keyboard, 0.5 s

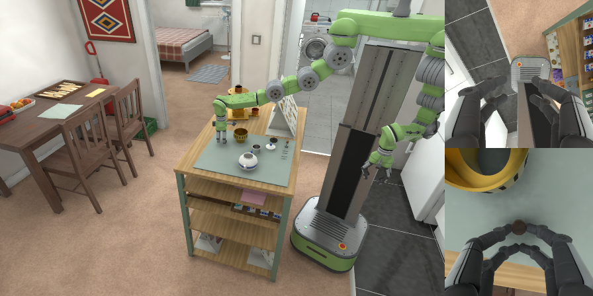R -19 902 1339, 0 100 0, -5 0 -100, 20, tips 18 -17 146, 18 18 146, -18 7 142, -18 -6 142. L 716 857 934, 0 100 0, -78 0 62, 40, tips 18 28 146, 18 -28 146, -18 -28 146, -18 28 146. Base. Camera 1794, -1 58 81, 100 2 0

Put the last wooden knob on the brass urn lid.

R> d9 r31 w17 q8 x15 L> x1
